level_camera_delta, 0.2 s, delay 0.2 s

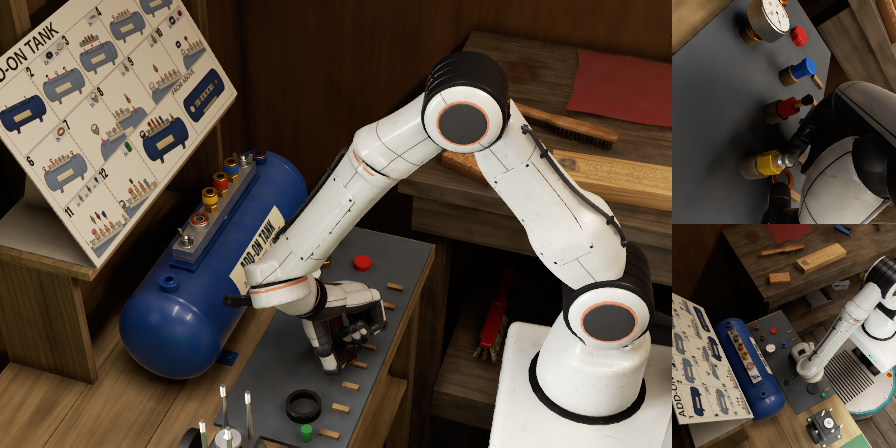R 31 1252 1192, 28 95 -17, 43 4 90, 8, tips 24 44 155, 25 86 158, 9 61 106, -14 57 94, -30 55 85. Base. Camera 1263, 0 63 78, 100 -1 0

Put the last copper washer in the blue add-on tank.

R500501499500500500492t500503498i501496498m500499494r500500494l501501494 B500500500
